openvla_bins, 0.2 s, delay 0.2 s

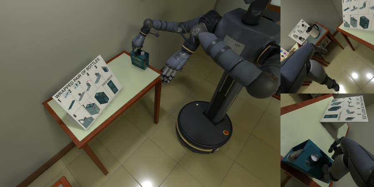R -20 -336 1335, -14 46 87, -60 66 -45, 24, tips 16 20 106, 16 73 108, 6 43 74, -10 40 66, -22 39 59. L 158 -96 838, 5 63 78, 86 -42 29, 96, tips 15 12 123, 21 -106 124, 4 -106 125, -13 -107 122, -28 -104 102. Base. Camera 981, -5 -63 -78

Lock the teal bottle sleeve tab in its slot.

127 131 129 145 137 119 75 128 128 128 128 128 128 128 128 128 128 128 128 128 128 128 128 128 128 128 128 128 255 128 128 128 128 128 128 128 128 128 128 128 128 128 128 128 128 128 128
